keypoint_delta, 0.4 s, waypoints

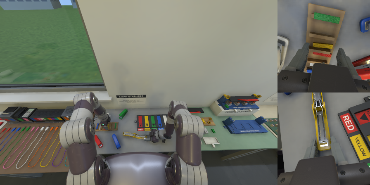R 63 872 308, -72 69 11, 14 -1 99, 33. L -295 834 405, 0 100 0, 5 0 -100, 68. Base. Camera 891, 0 70 71, 100 0 0

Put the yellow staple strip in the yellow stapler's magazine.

R500501500506499532497500467 L501532502 B500500500
